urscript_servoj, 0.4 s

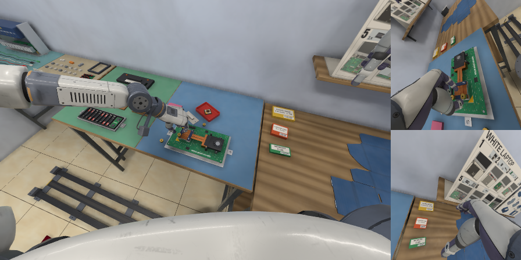R joints 139 82 -102 120 -106 114 -103, 410 -450 366, 0 0 -100, 62 -79 0, 96, tips 15 -12 123, 21 106 124, 4 106 125, -13 107 122, -28 104 102. L joints 103 34 -121 110 104 -28 -30, 474 31 83, 14 1 -99, 3 100 1, 12, tips 15 -28 124, 15 -66 125, 6 -43 74, -10 -40 66, -22 -39 60. Torso joints 682. Base. Head -5 54. Camera 123 -6 564, 59 -5 -81, -9 -100 0
servoj([2.4187, 1.4309, -1.7876, 2.0993, -1.8420, 1.9943, -1.7927]) # right
rq_move(0) # right
set_thumb([0.015, -0.012, 0.123]) # right
set_index([0.021, 0.106, 0.124]) # right
set_middle([0.004, 0.106, 0.125]) # right
set_ring([-0.013, 0.107, 0.122]) # right
set_little([-0.028, 0.104, 0.102]) # right
servoj([1.7969, 0.5981, -2.1118, 1.9166, 1.8123, -0.4880, -0.5322]) # left
rq_move(223) # left
set_thumb([0.015, -0.028, 0.124]) # left
set_index([0.015, -0.066, 0.125]) # left
set_middle([0.006, -0.043, 0.074]) # left
set_ring([-0.010, -0.040, 0.066]) # left
set_little([-0.022, -0.039, 0.060]) # left
set_torso([0.682])
set_base([0.000, 0.000, 0.0000])
set_head([-0.0886, 0.9407])

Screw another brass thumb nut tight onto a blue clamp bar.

servoj([2.4186, 1.4271, -1.7874, 2.0987, -1.8407, 1.9951, -1.7904]) # right
servoj([1.7983, 0.6144, -2.1313, 2.0862, 1.0018, -0.5090, 0.2938]) # left
set_middle([0.006, -0.044, 0.073]) # left
set_little([-0.021, -0.039, 0.060]) # left
set_base([0.000, 0.000, 0.0004])
